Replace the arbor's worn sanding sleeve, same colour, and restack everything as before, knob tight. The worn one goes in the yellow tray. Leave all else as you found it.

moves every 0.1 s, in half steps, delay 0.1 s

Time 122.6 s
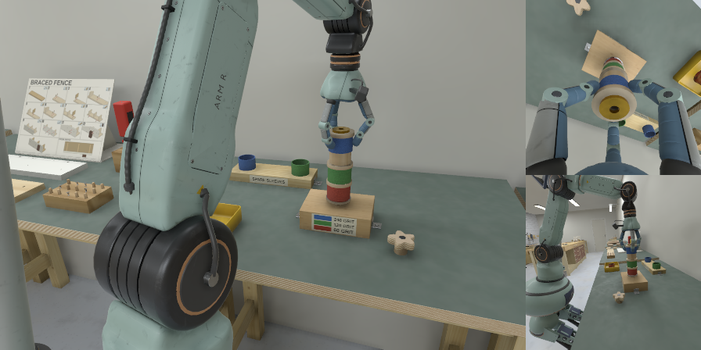C523 R543562437500600500406500534048t500469646i528516647m472516647e494477369

hold
hold
R500504500
R500508500
R500510500t500507498i490495496m509493496
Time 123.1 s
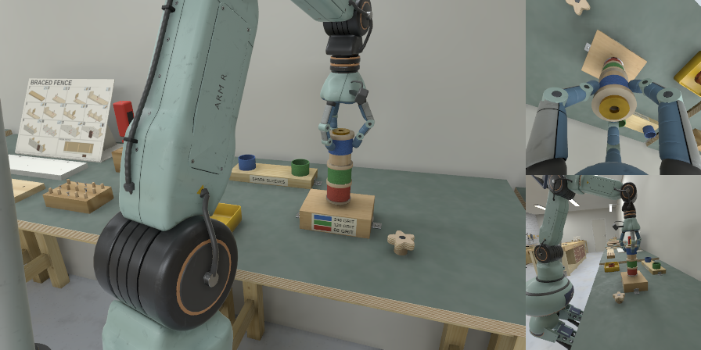C523 R543563437500600500406500534048t500469646i528516647m472516647e494477369

R500508500
hold
R500502500
hold
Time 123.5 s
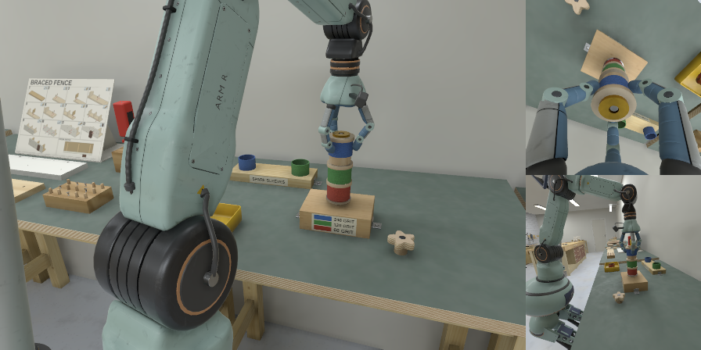C523 R543564437500600500406500534048t500469646i527517646m471515646e495478370

hold
R500508500
R498518500
R498520502
R500516502i492494497m510495497
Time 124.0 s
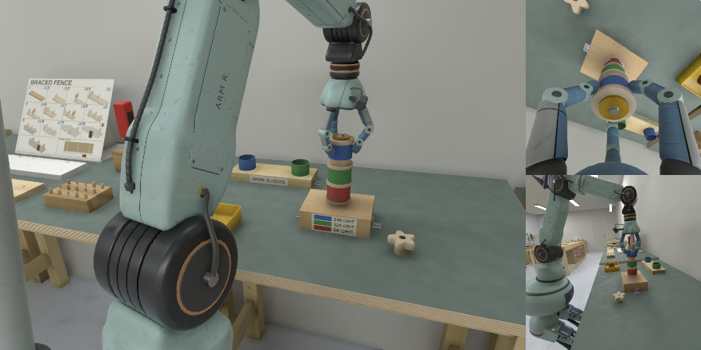C523 R543567437500600500406500534048t500469646i527517646m471515646e495478370

R500510500
hold
hold
hold
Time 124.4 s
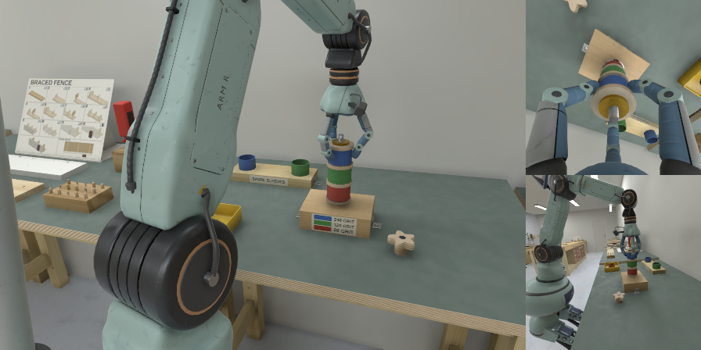C523 R543569438500600500406500534048t500469646i528516646m472516646e495478371

R500502500t500504499i495498499m505497499
Rt500499500i499500500m500499500
R500502500t500498500i502501500m498501500
Rt500496500i504502500m497502500
Rt500489500i510505500m491506500
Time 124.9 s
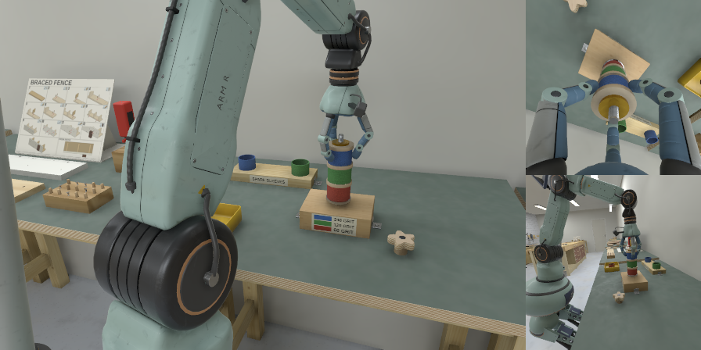C523 R543569438500600500406500534051t500467647i529517646m470516646e495478371

Rt500487500i510506500m489507500
Rt500490500m492505500
R500498500t500496500
R500486500
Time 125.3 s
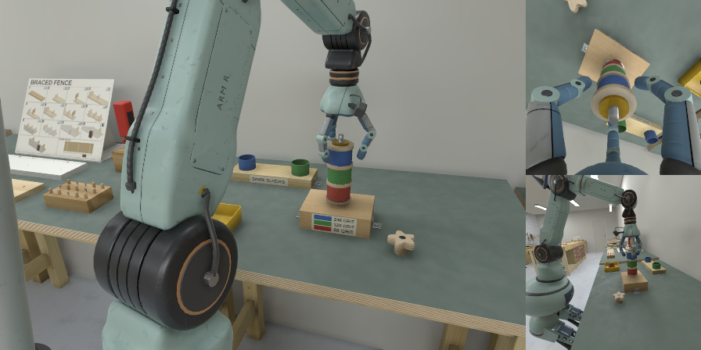C523 R543569438500600500406500534074t500455647i538522646m461522646e495478371

R502470498
R505446493
R511430486
R521440473500504500500
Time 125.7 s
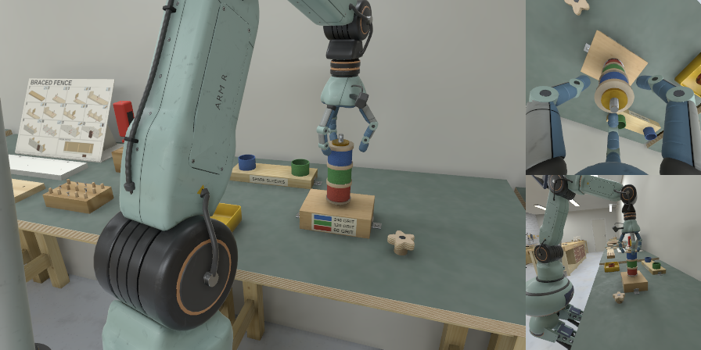C523 R543563437500600500406500534076t500454647i539523646m460523646e494477369

R533468463498508500500
R543504451498512500500
R551534440500514500500
R552556438500514500500
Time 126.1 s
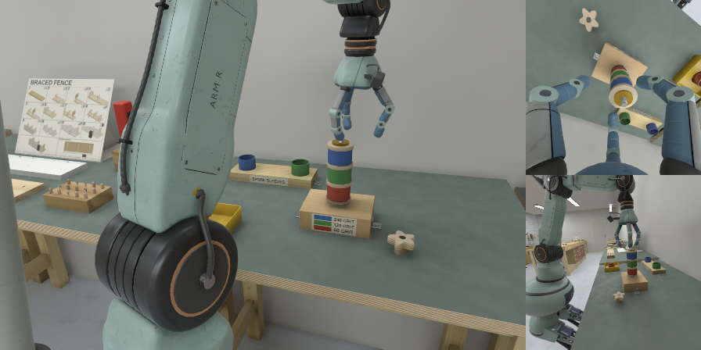C523 R550555429500600500408500539076t500454647i539523646m460523646e494476365

R549566440500514498500
R547572443498512498500
R544574445498512500500
R541580453500512500500
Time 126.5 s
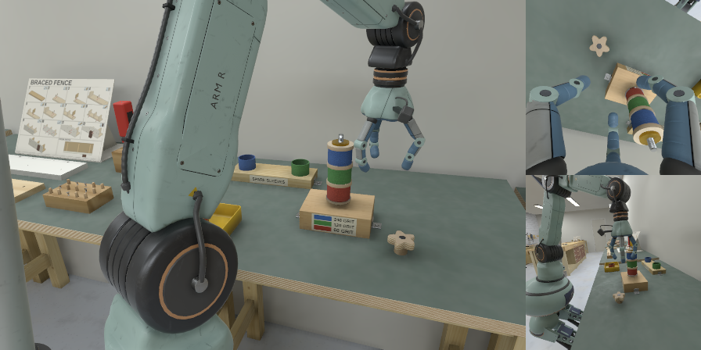C523 R561569416500600500412500548076t500454647i539523646m460523646e498476364

R533586461500510498500
R523590472
R513582482
R508562491
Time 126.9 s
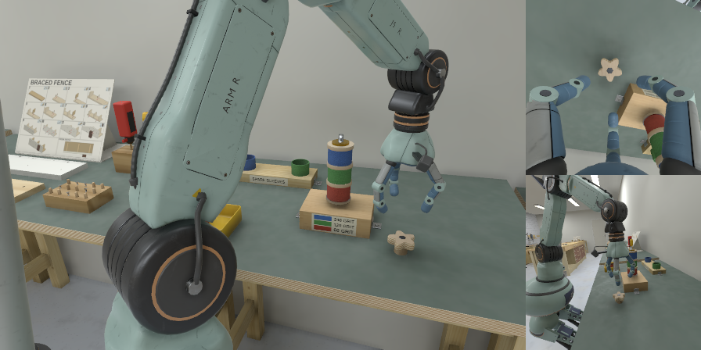C523 R568588407500600500416500554076t500454647i539523646m460523646e506480367

R503540496
R500520500
hold
hold
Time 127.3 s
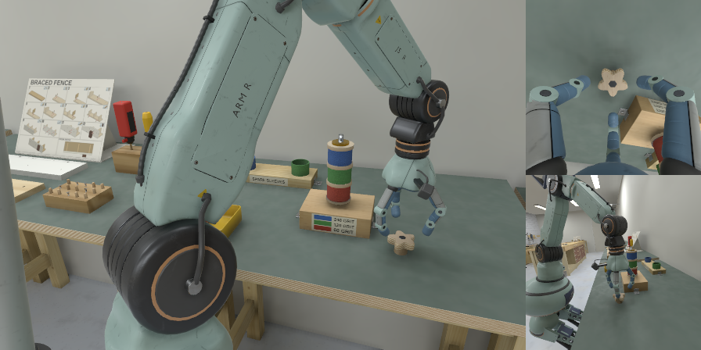C523 R569598406500600500416500554076t500454647i539523646m460523646e510483369

hold
R500514500t500512500i490494500m510494500
R500528498
R500536498t500512500i490494500m510494500
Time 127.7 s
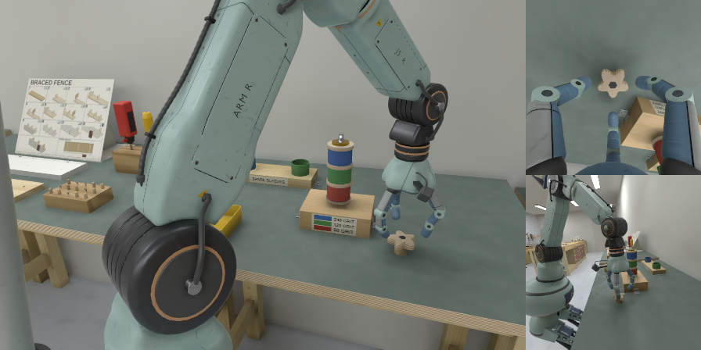C523 R569600406500600500416500554067t500460647i536521646m464521647e510483369

R500532500t500512500i490494500m511494500
R500520500t500512500i490494500m510494500
Rt500512500i490494500m510494500
Rt500509500i490494500m511494500
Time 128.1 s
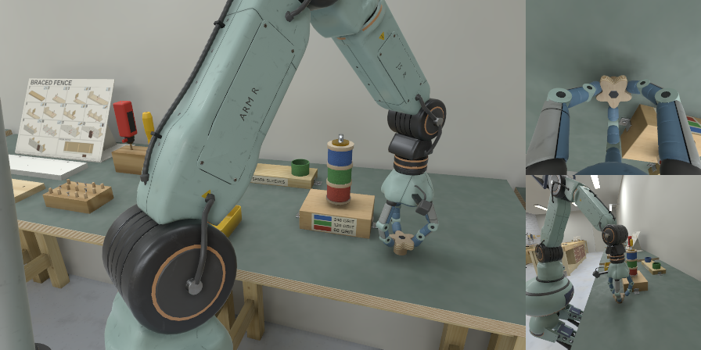C523 R569605406500600500416500554039t500474647i525514647m475514647e513486371

Rt500503498i495497498m505498498
Rt500509495i487493493m513494493
Rt500515492i480488488m520489488
Rt500516493i479488489m521489489
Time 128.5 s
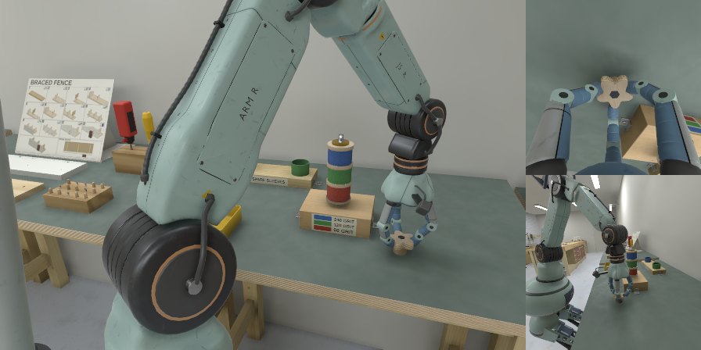C523 R569605406500600500416500554036t500476646i524514647m477513647e513486371

Rm520490490
hold
hold
R500484500i479489490
R498466502
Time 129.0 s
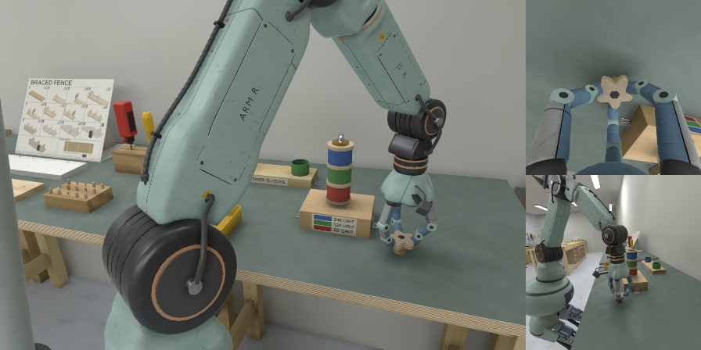C523 R569605406500600500416500554035t500477646i524513646m478512646e513486371

R497438504
R495416507
R489400514
R482398521
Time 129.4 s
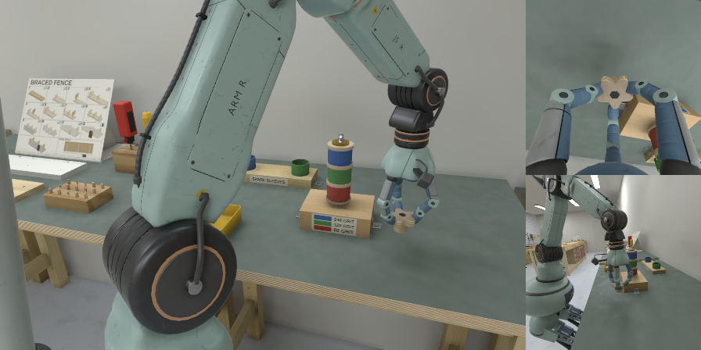C523 R568590407501600500416500554035t500477646i523513646m477512646e508481368

R476402530500498502500
R471404539500494502500
R465410547498490502500
R458414553498486502500
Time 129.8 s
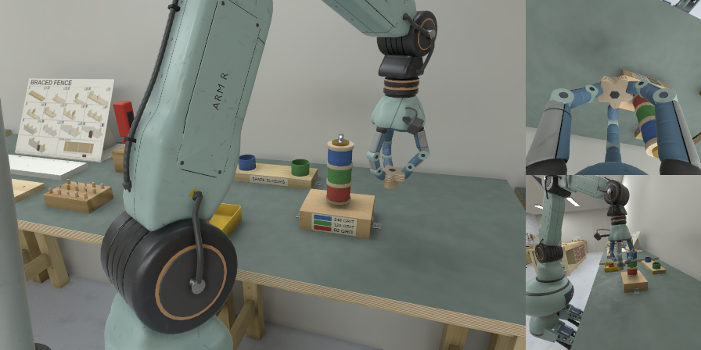C523 R563568414500600500414500551035t500477646i523513646m477512646e499476364

R453424559500484502500
R450432564500484500500
R447438568500486500500m520491491
R447448568500488502500
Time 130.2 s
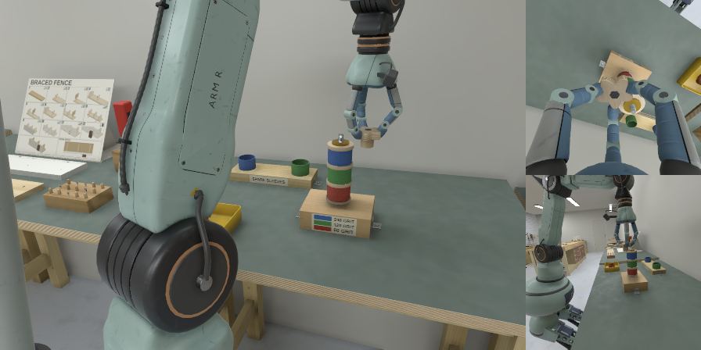C523 R552552427501600499409501541035t500477646i523513646m478512646e495475364

R455468557500488502500
R466490543500490502500
R481512525
R492524511
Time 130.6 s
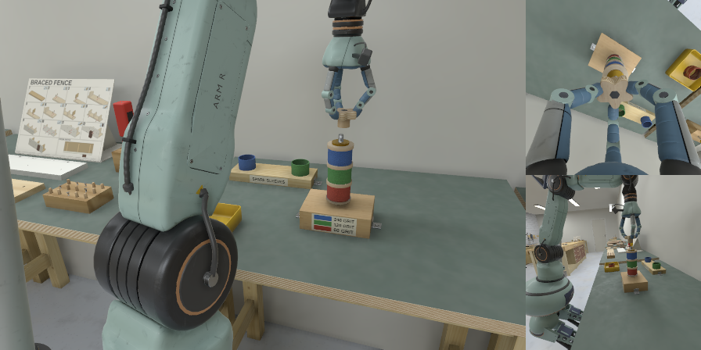C523 R543546438500600498406501534035t500477646i524513646m478513646e494477368

R497518504
hold
hold
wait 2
R500504498
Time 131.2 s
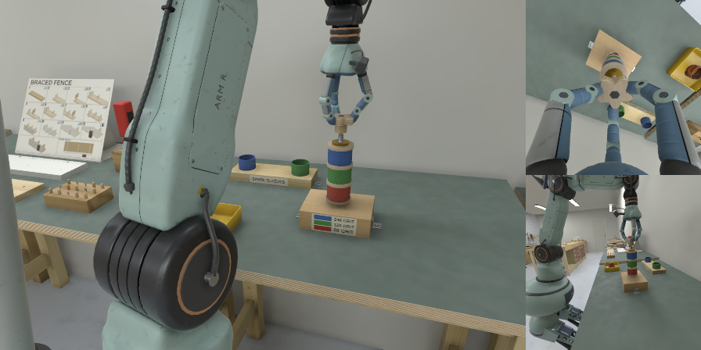C523 R543549439499600498406500534035t500477646i524513646m478512646e494477369

R500506498t500514494i479490490m520492491
R500506500
R500508500
R500508500
